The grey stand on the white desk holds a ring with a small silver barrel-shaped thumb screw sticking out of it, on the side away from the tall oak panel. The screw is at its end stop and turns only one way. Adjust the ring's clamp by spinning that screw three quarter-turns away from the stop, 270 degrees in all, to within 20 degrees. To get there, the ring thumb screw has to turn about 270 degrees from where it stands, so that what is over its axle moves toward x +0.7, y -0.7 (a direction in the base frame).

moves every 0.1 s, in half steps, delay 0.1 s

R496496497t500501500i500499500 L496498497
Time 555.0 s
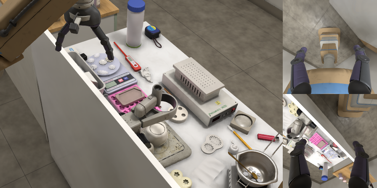C544 R471649443500600500401500517126t500426646i500574647e482560391 L377644448500600500599500483126t500575646i500426647e322562446

R500498502504504503500t500512500i500488500
R504500511507510507500
R514504523514518513500t500511499i500489499
R522508536521528520500t500507499i500490499
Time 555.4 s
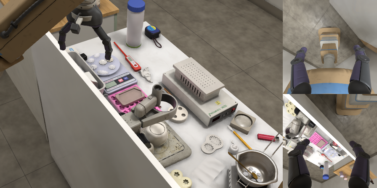C544 R472650445497600503402496521109t500437646i500563647e484561390 L377644448500600500599500483126t500575646i500426647e322562446

R527512545526536527500t500506500i500489500
R530512550527540529500t500506500i500488500
R532512550531542530500t500506500i500488500
R528512548532540528500t500507500i500488500
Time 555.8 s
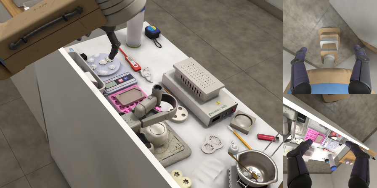C544 R478653455482595524414473543089t500444646i500550647e492571385 L377644448500600500599500483126t500575646i500426647e322562446

R529512546532538528500t500507500i500488500
R529510542532538528500t500508500i500495500
R530510540534538528500t500508500i500495500
R528508537534538528500t500508500i500496500
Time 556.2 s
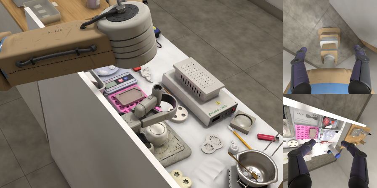C544 R485655465473583550436446555069t500453646i500539647e500587376 L377644448500600500599500483126t500575646i500426647e322562446

R529508533534540528500t500508500
R529508531534540526500t500502500i500493499
R528508527534538524500t500511499i500480496
R526508525534538524500t500504499i500494499e488598463
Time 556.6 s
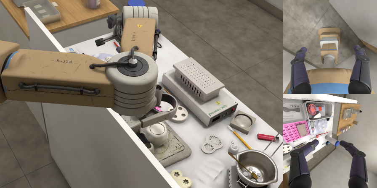C544 R492657473476563574464423553056t500461646i500534646e502607367 L377644448500600500599500483126t500575646i500426647e322562446

R526508523536540525500t500502500i500505501e480596464
R527506521536542525500
R526504517534542524500
R526504515534542526500
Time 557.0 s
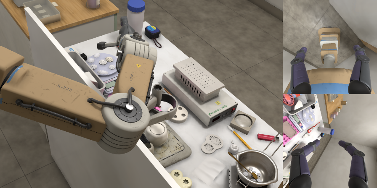C544 R498659479490540591492408539053t500464646i500533646e499626360 L377644448500600500599500483126t500575646i500426647e322562446

R524504512534542526500
R522502512532542524500
R522500512532544524500
R524500512532544526500
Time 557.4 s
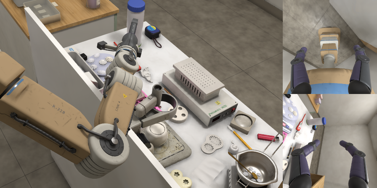C544 R505660482513518597518403516055t500464646i500535647e489646357 L377644448500600500599500483126t500575646i500426647e322562446

R523500510530544526500
R523498510528544525500
R521498508528544525500
R523498508528544527500
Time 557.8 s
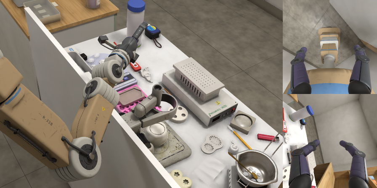C544 R511660484541504591537408487055t500464646i500535647e474664363 L377644448500600500599500483126t500575646i500426647e322562446

R521498508528544527500
R521498508528544527500
R521498508528544527500
R521498506528544525500
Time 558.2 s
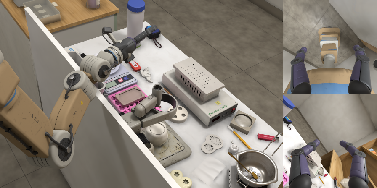C544 R517661486566498575546422458055t500464646i500535647e457674378 L377644448500600500599500483126t500575646i500426647e322562446

R520502503528546525500
R518504501528546523500
R514506498529546521500
R513508496531548522500
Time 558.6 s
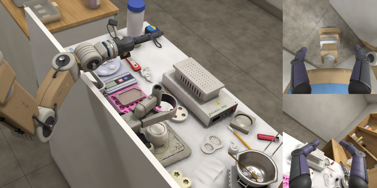C544 R522663486586499551541441431055t500464646i500535647e443674397 L377644448500600500599500483126t500575646i500426647e322562445

R512512492531550520500
R508514487531550518500
R505516483533548518500
R501518480533544518500
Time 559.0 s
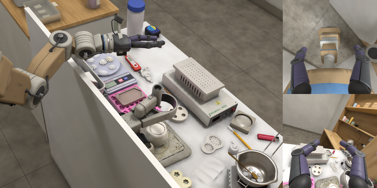C544 R525668484598504521521464409055t500464646i500535647e434664417 L377644448500600500599500483126t500575646i500426647e323562445

R498518475535542518500
R495520471537540519500
R487520469539538519500
R479520470541536521500
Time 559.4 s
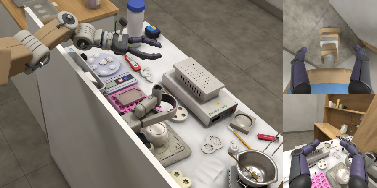C544 R525674479599514494496490401055t500464646i500535647e434646434 L377644448500600500599500483126t500575646i500426647e323562445

R473518471543536522500
R474520465541538519500
R474518463541540519500
R474520463541540519500
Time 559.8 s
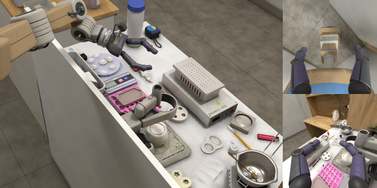C544 R520679473592531476470517406055t500464646i500535647e438632440 L377644448500600500599500483126t500575646i500426647e322562445

R471518467540540517500
R473518469536538516500
R475516469536540516500
R475516469536540516500
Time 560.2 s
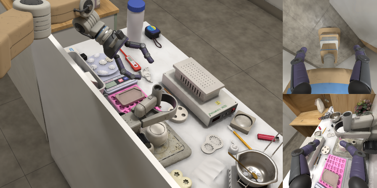C544 R514685468579550463443536426055t500464646i500535647e439626442 L377644448500600500599500483126t500575646i500426647e322562445

R478512474528534513500
R485506481519522507500
R490500486510512504500
R493498491
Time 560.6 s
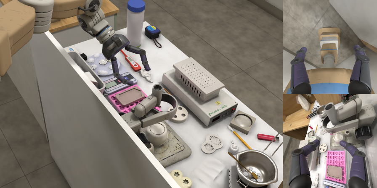C544 R510688464567562459427543447055t500464646i500535647e440621443 L377644448500600500599500483126t500575646i500426647e322562445

hold
hold
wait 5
R497494493
R495490491
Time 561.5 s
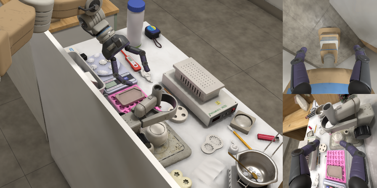C544 R510688464566563458426542448055t500464646i500535647e440620443 L377644448500600500599500483126t500575646i500426647e322562445

hold
hold
hold
R497496493
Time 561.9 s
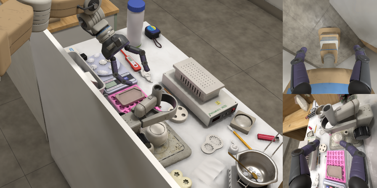C544 R510687463566563458426542448055t500464646i500535647e439620444 L377644448500600500599500483126t500575646i500426647e322562445

hold
Re510504500 L496502497e502508500
Re508506499 L496508497e502516502
R497494495e504508503 L496514497e502522502
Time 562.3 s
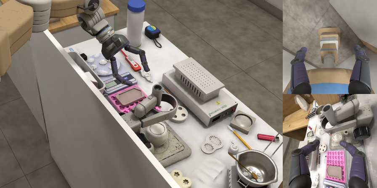C544 R510687463566563458426542448055t500464646i500535647e439620444 L377644448500600500599500483126t500575646i500426647e322562445

Re497508504 L496518497e502524502
Re497512504 L496524497e502528502
R497494493e495514503 L496528497e502534502
Re495518503 L498532498e502538502
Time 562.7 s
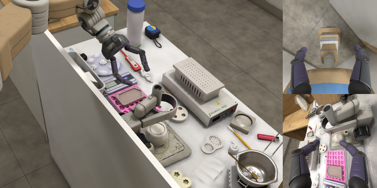C544 R510687463566563458426542448055t500464646i500535647e437623444 L377649448500600500599500483126t500575646i500426647e322567446

Re495518503 L498534498e502542502
Re495518503 L496536497e502542502
Re495518503 L496540497e502544502
Re497518504 L496540497e501546504
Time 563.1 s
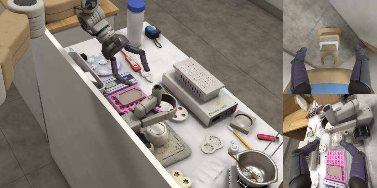C544 R510687463566563458426542447055t500464646i500535647e434627445 L377657448500600500599500483126t500575646i500426647e323575446

Re499520504 L496544497e503548505
Re502518502 L496544497e501548504
Re502518502 L496546497e503548505
Re502518502 L498542498e501548504
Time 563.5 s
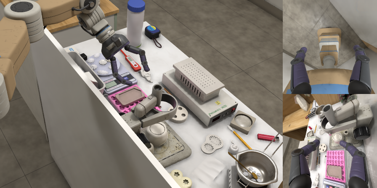C544 R510687463566563458426542447055t500464646i500535647e432631446 L377666448500600500599500483126t500575646i500426647e323584447

Re502518502 L498538498e502546502
Re504520503 L496542497e502548502
Re506518501 L496540497e501546504
Re506516501 L496536497e501542504
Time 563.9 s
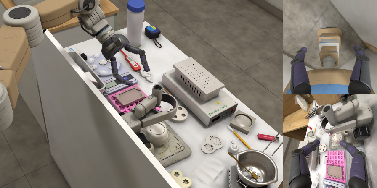C544 R510687463566563458426542447055t500464646i500535647e431635446 L377676448500600500599500483126t500575646i500426647e323594448

Re506516501 L498534498e502542502
Re506516501 L496534497e500542500
Re508516501 L496528497e500540500
Re508512499 L496522497e500532502
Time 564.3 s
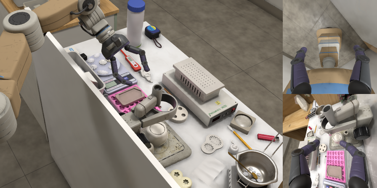C544 R510687463566563458426542447055t500464646i500535647e431639447 L377683448500600500599500483126t500575646i500426647e323602448

R497498493e508508499 L498518498e502526502
Re508504499 L498516498e503522505
Re508504499 L498512498e502516502
Le502512502
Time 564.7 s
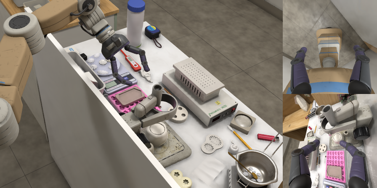C544 R510687463566563458426542447055t500464646i500535647e431642447 L377687448500600500599500483126t500575646i500426647e323607449

hold
hold
hold
R497500493506506499500t500512500i500488500
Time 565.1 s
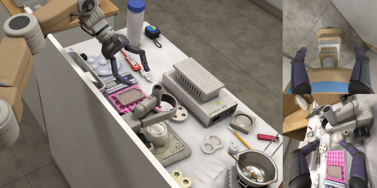C544 R510687463566563458426542447055t500464646i500535647e431642447 L377687448500600500599500483126t500575646i500426647e323609449

R497502491511510496500
R496504489519520493500t500512500i500488500e496486499
R496506485528528491500t500503499i500495499
R497508483537538486500t500512497i500483495
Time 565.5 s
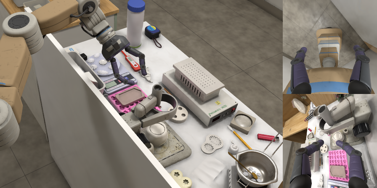C544 R510688462563565458423549460031t500476646i500524647e430641447 L377687448500600500599500483126t500575646i500426647e323609449

R497510481542546483500t500503500i500495499
R497512483540550483500t500512496i500483494
R501512484534552482500t500498502i500504503
R504512487526552478500t500505499i500493499
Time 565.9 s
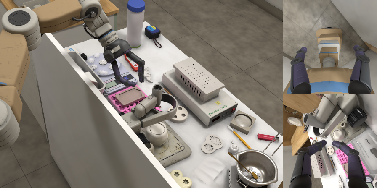C544 R509691459558569456424564501010t500485644i500511643e430638446 L377687448500600500599500483126t500575646i500426647e323609449

R508514489521554475500t500495503i500508504
R512516492509552471500
R517516495499546469500i500507502
R519516497487532467500
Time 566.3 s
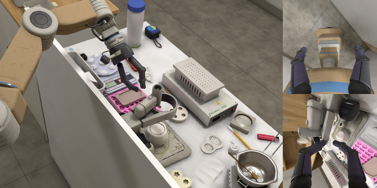C544 R512694457551564443444575534018t500482646i500517646e441636445 L377687448500600500599500483126t500575646i500426647e323609449

R521516498476520465500
R521516496470504464500
R519518493469490466500
R517514493473480467500
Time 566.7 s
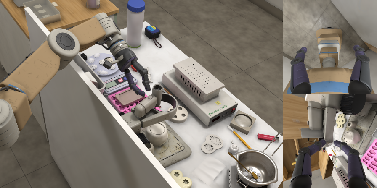C544 R517698457557540428467591525021t500481646i500519647e453650443 L377687448500600500599500483126t500575646i500426647e323609449

R514510492479478470500e464552506
R512508490484478473500
R508506489490482478500
R503502492494488487500
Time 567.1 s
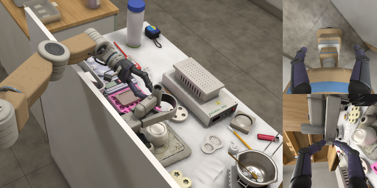C544 R521700456572517433484598509022t500481646i500519647e446661445 L377687448500600500599500483126t500575646i500426647e323609449

R501498496497494493500
hold
R497496495
hold
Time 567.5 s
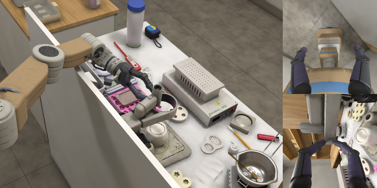C544 R522700455575513436488599506022t500481646i500519647e443665445 L377687448500600500599500483126t500575646i500426647e323609449

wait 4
R499496494t500506500i500495500
R501496494
Rt500506500i500495500
Rt500501500i500494500
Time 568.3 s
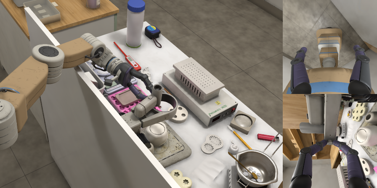C544 R522700455575513436488599506014t500485647i500515647e443665445 L377687448500600500599500483126t500575646i500426647e323609449

Ri500495500
Rt500503499i500498499
Rt500513495i500485493
Rt500523489i500471484 L496498497
Rt500530483i500462475
R497496495497498506500
R497496495490498512500
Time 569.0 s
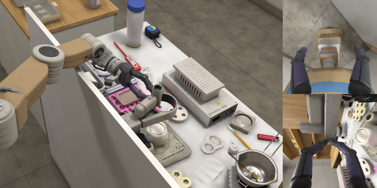C544 R522700455575513436488599506010t500485647i500512646e443665445 L377687448500600500599500483126t500575646i500426647e323609449

R499496496479498525500
R498496498469498537500
R500496498461494548500
R503496496458488554500
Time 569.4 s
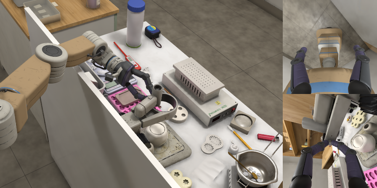C544 R522700455574516434470595488005t500490645i500511646e446664444 L377687448500600500599500483126t500575646i500426647e323609449

R501496496457484560500e527476499
R501496496459480562500
R501496494462478564500
R501496494466478567500
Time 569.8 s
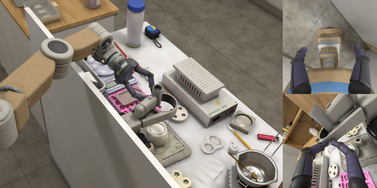C544 R522700455573527437438567458004t500490645i500511646e450659444 L377687448500600500599500483126t500575646i500426647e323609449

R503494494471478572500e544458489
R503494494475478575500
R503494492481480574500
R503496492488484567500t500525486i500465478
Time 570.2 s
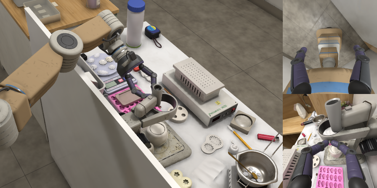C544 R522699455563550440424521438004t500490645i500510645e457650442 L377687448500600500599500483126t500575646i500426647e323609449

R501498494495490552500
R501502494498492536500
R499502496499496518500
hold
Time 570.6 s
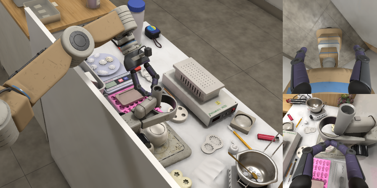C544 R523699455548566442426494433000t500494643i500508645e464643438 L377687448500600500599500483126t500575646i500426647e323609449

hold
hold
R494496497497498504500t500518490i500470481
R490488498494498509500t500508496i500483491
R482480499489498516500t500496502i500500499
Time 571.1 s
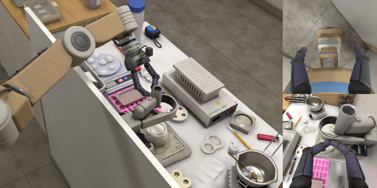C544 R523699455547566441426492433000t500494643i500507645e465643438 L377687448500600500599500483126t500575646i500426647e323609449

R470476497486496524500t500492503i500508503
R461482489483496527500i500509503e491492503
R457492480481496529500e483490507
R454502472481494529500e481488507
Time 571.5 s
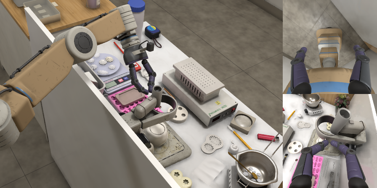C544 R518696455538567436431475433007t500487646i500511646e464641438 L377687448500600500599500483126t500575646i500426647e323609449

R454512463481494529500e481490505
R456518460481496529500e485496505
R461522459481496529500e491504505
R468522460483496529500e500508502
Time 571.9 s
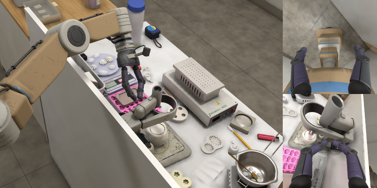C544 R509698449527565428441452435012t500486646i500514647e460638440 L377687448500600500599500483126t500575646i500426647e323609449

R478522464483496527500e504516501
R487516471486498520500
R493508481492500513500
R496500489
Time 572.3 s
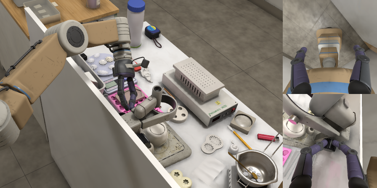C544 R504703442517560422453435440012t500486646i500514647e459639440 L377687448500600500599500483126t500575646i500426647e323609449

hold
hold
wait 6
R496498497
hold
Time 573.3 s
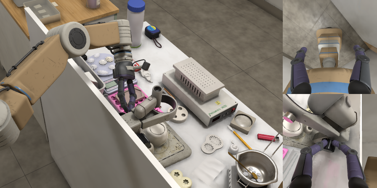C544 R504703441515559421455433441012t500486646i500514647e460640440 L377687448500600500599500483126t500575646i500426647e323609449

hold
hold
R493500495t500506500i500495500
R491504492e491504507
R491506492t500506500i500494500e486504508
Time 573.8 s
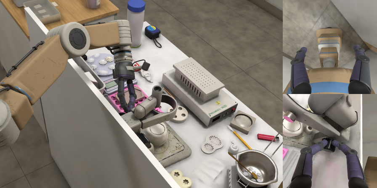C544 R504704441515559421455433441010t500486646i500513647e460640440 L377687448500600500599500483126t500575646i500426647e323609449

R491506494500498500500t500506500i500494500
R491504492i500494500
R491504492t500507496i500489495
R491506492t500517491i500476486
